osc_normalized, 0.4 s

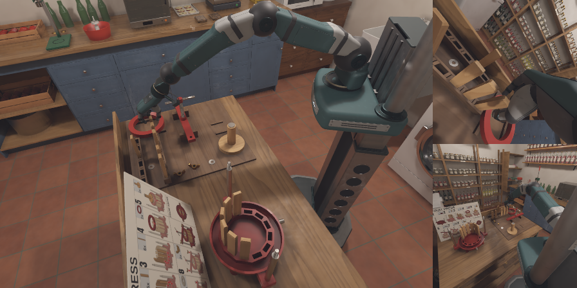R 789 180 136, 12 -20 -97, 85 52 0, 22, tips 15 21 125, 15 73 125, 6 44 74. Base. Camera 330 876 774, 18 -68 -71, -98 -21 -5

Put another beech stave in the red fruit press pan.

[-0.002, 0.000, -0.003, 0.000, 0.000, 0.000, 0.70, -0.001, 0.040, 0.001, 0.000, -0.024, 0.000, 0.000, 0.000, 0.000, 0.000, 0.000, 0.000]
